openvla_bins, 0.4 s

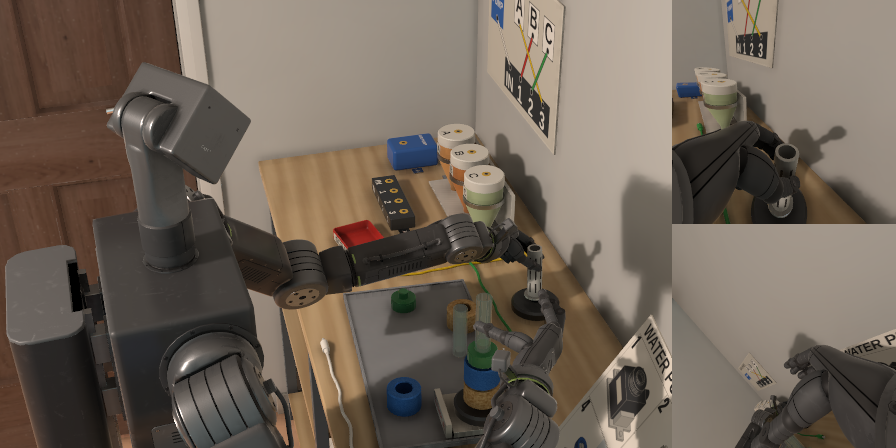R 238 119 1405, -39 -48 79, 90 -37 23, 81, tips 13 -10 103, 18 89 104, 3 90 105, -11 90 102, -24 88 86. L 370 70 1925, 77 59 25, -14 53 -83, 18, tips 13 -25 104, 20 -54 105, 5 -57 105, -9 -36 47, -18 -35 43. Camera 2014, -5 -85 -52

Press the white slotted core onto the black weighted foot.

128 128 128 128 128 128 255 128 128 128 128 128 128 128 128 128 128 128 128 128 128 128 130 127 126 128 128 128 12 127 132 129 128 127 129 128 126 129 128 128 128 128 128 128
